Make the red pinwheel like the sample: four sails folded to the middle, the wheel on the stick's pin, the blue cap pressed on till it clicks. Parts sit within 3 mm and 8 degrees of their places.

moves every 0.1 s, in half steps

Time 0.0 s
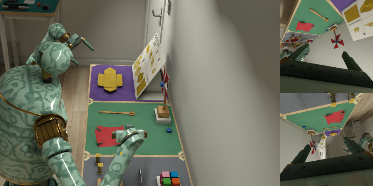C532 R506735540497553585401507492110e474751447 L444719674578547459561458567110e361751679

hold
R498494500e499488494 L498494500
R498482500e494466485 L496482500e494482499
R496468498500500498500e488442480 L496468498500500498500e488466499
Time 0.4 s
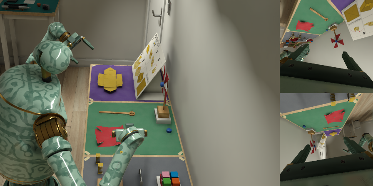C532 R506733540497552585401507492110e474748445 L443716674578547459561457567110e361750679

R496454498e488428480 L496456498e486452500
R498446498e492424483 L496446498e489444505
R500446500e493430489 L498446500e491442505
R500452500e493438493 L500452500e490446503
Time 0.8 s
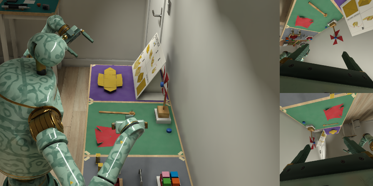C532 R505722540498552585401508492110e472733442 L443706673578547459561457566110e359739680

R500456500e493444495 L500456500e490450501
R498458498e493446495 L500458500e490452501
R500458498e493448495 L500458500e492452501
R500460500e494450497 L500460500e492454501
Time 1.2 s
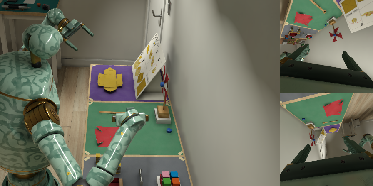C532 R505713540497552585401508492110e471721441 L443697673578547459561457566110e357728680

R500462500e494454499 L500460500e492456499
R500460500e492452499 L500460500e492454499
R500458500e494448497 L500458500e492452499
R500460500e494448497 L500460502e492452501
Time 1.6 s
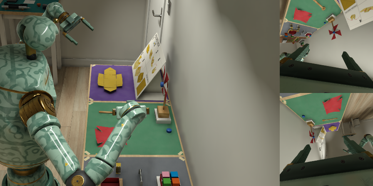C532 R505705540497552585401508492110e470711441 L443688673578547459561457566110e355718680

R502468500e492452497 L502468502e492458499
R502480500e492460497 L502480500e493468495
R502494500500500502500e494478497 L502492500500500502500e496484498
hold
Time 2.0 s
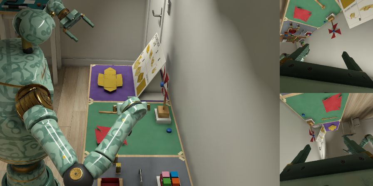C532 R505702540497553585401507492110e468703440 L443685674578548458562458566110e354711679

hold
hold
hold
B500502500
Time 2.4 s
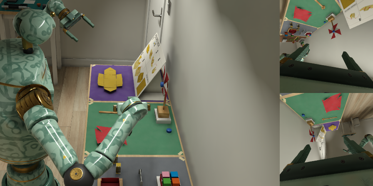C532 R506702540497552585401507492110e468703440 L444685674577548458562458567110e354711680

B502508499
B505519497
B509530494
B511541492
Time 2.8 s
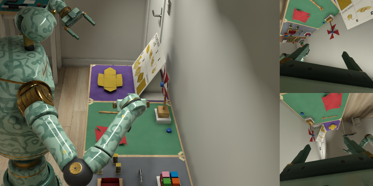C532 R505702548498552585400507493110e467703447 L444685682577548458562458566110e355711687

B513549491
B515556490
B517561489
B517562489
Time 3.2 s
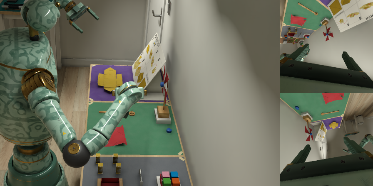C532 R503702569500552585400507496110e462703468 L447685705576548455564458564110e357711711

B517563489
B517560490
L498498496 B516556490
B514549491
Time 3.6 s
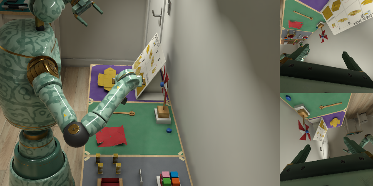C532 R503702592503553585400507499110e459703492 L450685729574548453566458562110e361711738

B511541493
B508532495
R498498496 B505521496
B503509498
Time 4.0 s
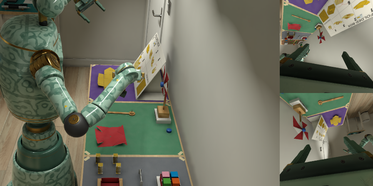C532 R502701603504553585400507501110e457703505 L452685741574548452567458561110e363711753

hold
hold
hold
hold
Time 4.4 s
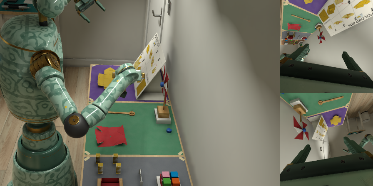C532 R502701602504552585400507501110e457703505 L452685740574548452567458561110e363711754

hold
hold
hold
hold
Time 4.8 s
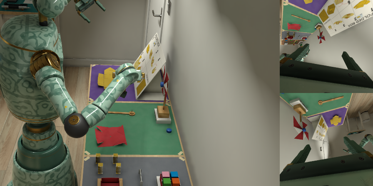C532 R502701602504552585400507501110e457703505 L452685740574548452567458561110e363712754

hold
R503510488507502511460 L506504487491506511460
R509524477517504522460 L513508471481514524460
R511534475528508532460 L522512452466522532460
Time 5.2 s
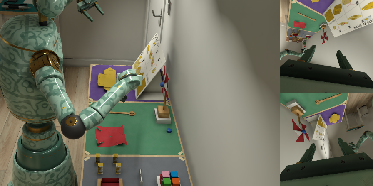C532 R503705599501546589400496503065e454704504 L454686736565551443575471560057e365708756

R508538481536512537460 L525516441455524537460
R505540491540518539460 L526522437445520536460
R504538497540522537464 L526524437438514531470
R502534500540524535500 L526524437434506526500
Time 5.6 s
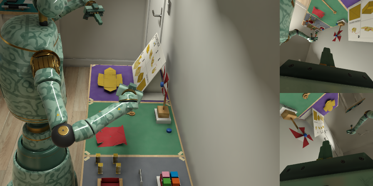C532 R505712597504519598406468510000e444714504 L459691723545536418584514552000e369702759

R502532500540526535500 L526526437434502526500
R502532500540528535500 L528528433436500531500
R502530500538528533500 L530530433439498535500
R502532500536530535500 L530534431441496539500
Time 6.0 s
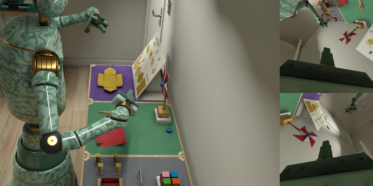C532 R506719597523494597420442515000e431729509 L465698709541507409575554538000e373712756

R502532500536532535500 L531538429443494542500
R502532498534534534500 L533540429445490542500
R500532496532536534500 L535542430446488544500
R501534494530536536500 L535546430446486546500
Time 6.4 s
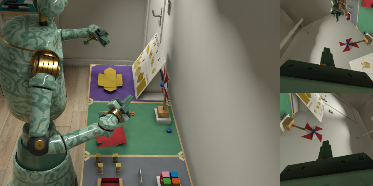C532 R506726596549480585442420515000e416740517 L472707694548486414551585514000e374725749

R501536494530534536500 L534548432448484546500
R501536494528534538500 L535550430450484546500
R501538492528536540500 L535552428452484549500
R499540492528536540500 L535556424453484553500
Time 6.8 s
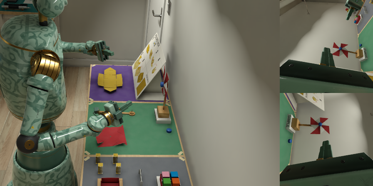C532 R507734595574482565469405508000e402745526 L479717679564477427518597485000e374736740

R499542492528534540500 L535560424455484553500
R497542492525532541500 L536562422457488555500
R497542492525532543500 L536564420459490558500
R495544491523530545500 L532562417465492560500
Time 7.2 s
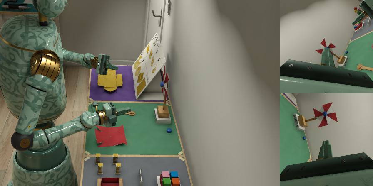C532 R506743593590496544499400492000e395746530 L486731663577485438483589457000e380742734

R493546491523528547500 L528564417470492565500
R493546491520524549500 L524564418476494568500
R493544491522522551500 L519564422482498570500
R491544493522520551500 L515562421486500571500
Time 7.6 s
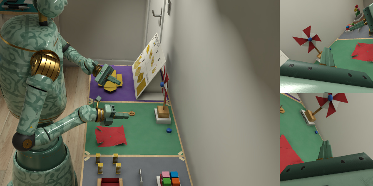C532 R505752591593523530531409473000e397746530 L491744646580514442447563443000e401739736

R489546495522516553500 L513560421489502571500
R487544494524512551500 L509556423492502570500
R487544492526510553500 L507554422493502572500
R483536494528508554500e535496480 L505550424495502572500
